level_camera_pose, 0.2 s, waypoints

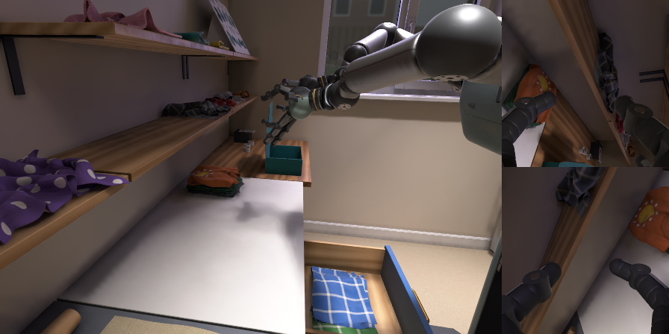R 99 107 1069, -92 34 17, 38 81 44, 45, tips 0 -32 145, 23 102 129, 0 30 146, -23 100 131. L 50 121 901, -84 25 48, -4 -91 41, 54, tips 0 37 145, 23 -103 129, 0 -35 146, -23 -102 130. Base. Camera 1268, 1 32 95, 100 -2 0
R525527517408534517538581544045t500500500i500500500m500500500r500500500 L512530475416525548496409541054t500500500i500500500m500500500r500500500 B500500500

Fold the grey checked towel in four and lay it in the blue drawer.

R525527517407534516538581544044r500503497 L512530475416525548496409541055t500501500i500501501 B534456499
